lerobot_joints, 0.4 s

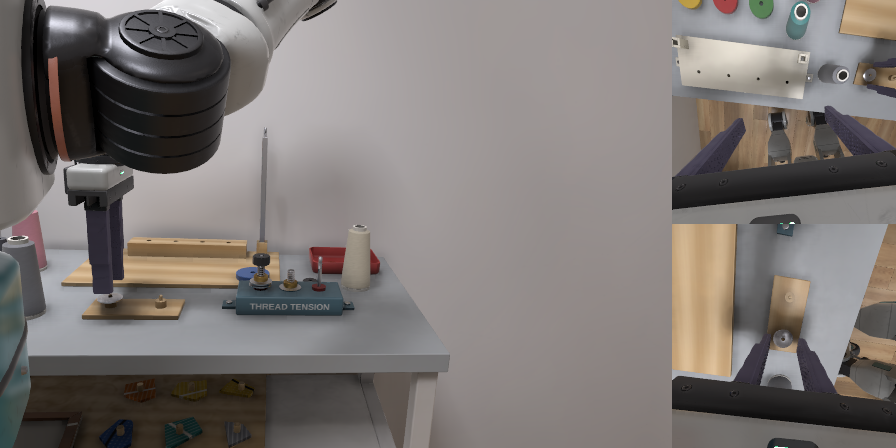R joints -53 144 45 118 -71 60 -10, 392 -186 52, 0 -1 -100, -97 25 0, 43. L joints 112 24 -86 106 -67 97 -96, 369 53 207, 0 0 -100, 0 -100 0, 128. Torso joints 290. Base. Camera -343 -218 316, 89 -38 -24, -38 -92 6
{"right_j1.pos": -53.0, "right_j2.pos": 143.7, "right_j3.pos": 44.7, "right_j4.pos": 118.4, "right_j5.pos": -71.4, "right_j6.pos": 59.8, "right_j7.pos": -10.4, "right_grip.pos": 33, "left_j1.pos": 111.8, "left_j2.pos": 23.6, "left_j3.pos": -85.9, "left_j4.pos": 105.8, "left_j5.pos": -67.1, "left_j6.pos": 96.6, "left_j7.pos": -95.8, "left_grip.pos": 100, "t1.pos": 289.6, "forward.pos": 0.0, "left.pos": 0.0, "turn_left.pos": 0.0}

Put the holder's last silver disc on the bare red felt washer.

{"right_j1.pos": -53.4, "right_j2.pos": 143.6, "right_j3.pos": 44.5, "right_j4.pos": 118.3, "right_j5.pos": -71.8, "right_j6.pos": 59.1, "right_j7.pos": -10.2, "right_grip.pos": 33, "left_j1.pos": 111.8, "left_j2.pos": 23.6, "left_j3.pos": -85.8, "left_j4.pos": 105.7, "left_j5.pos": -67.1, "left_j6.pos": 96.7, "left_j7.pos": -95.8, "left_grip.pos": 100, "t1.pos": 289.5, "forward.pos": 0.0, "left.pos": 0.0, "turn_left.pos": 0.0}
